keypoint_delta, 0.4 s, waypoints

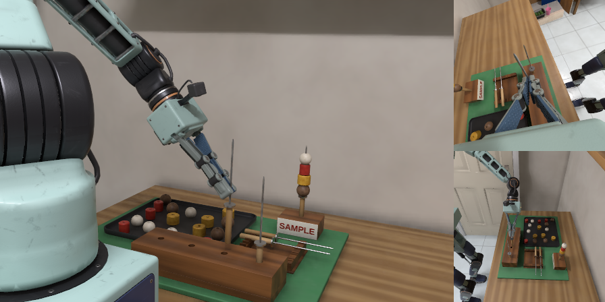R 3 243 788, 59 76 -27, -42 1 -91, 2. Base. Camera 1256, 1 22 98, 100 -3 0

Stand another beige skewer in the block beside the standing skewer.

R491510494500497494504496503 B500500500
